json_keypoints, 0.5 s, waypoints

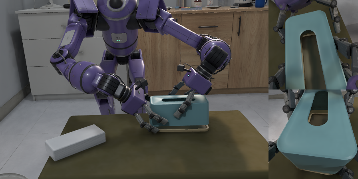R 724 184 47, -16 79 -60, 97 0 -26, 128. L 735 242 80, 0 -59 -81, -100 0 0, 99. Camera 1707 94 512, -94 -1 -34, 0 100 -4
{"right": {"points": [743.3, 89.2, 118.1, 653.0, 183.8, 65.5, 796.0, 183.6, 27.6]}, "left": {"points": [735.6, 312.8, 176.6, 675.7, 242.5, 79.7, 794.4, 242.1, 79.3]}}

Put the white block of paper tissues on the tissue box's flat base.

{"right": {"points": [748.3, 50.5, 168.6, 661.3, 139.1, 101.8, 806.9, 138.4, 75.3]}, "left": {"points": [735.8, 339.1, 229.6, 685.0, 268.2, 132.7, 787.0, 268.2, 132.9]}}
